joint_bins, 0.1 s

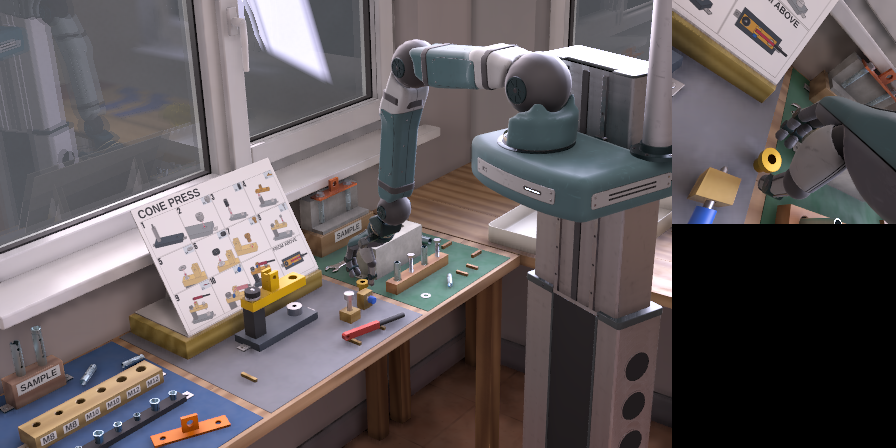R joints 84 87 85 -29 0, 127 -535 48, 0 0 -100, 10 -100 0, 49, tips 15 15 124, 24 79 125, 6 78 125. Torso joints 882. Base. Camera 1152 1265 1070, -43 -81 -39, -87 49 -5

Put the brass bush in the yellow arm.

128 130 126 128 128 129 128 128 128 128 128 128 128 128 128 128 128 128 128
